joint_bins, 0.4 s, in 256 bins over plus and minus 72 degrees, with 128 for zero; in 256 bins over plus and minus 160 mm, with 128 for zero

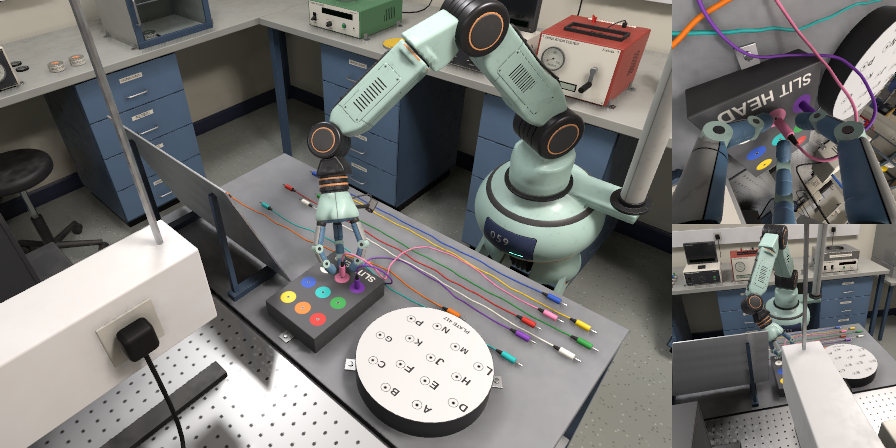R joints 27 28 95 53 54 -111, 542 -121 73, 38 47 -80, 53 60 60, 30, tips 0 -23 147, 20 11 146, -20 11 146. Torso joints 232. Base. Camera 1043 399 766, -53 -57 -63, -70 71 -4

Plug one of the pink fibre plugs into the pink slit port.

122 127 123 108 124 148 53 128 128 128 128 128 128 128 128 129 128 128 128 128
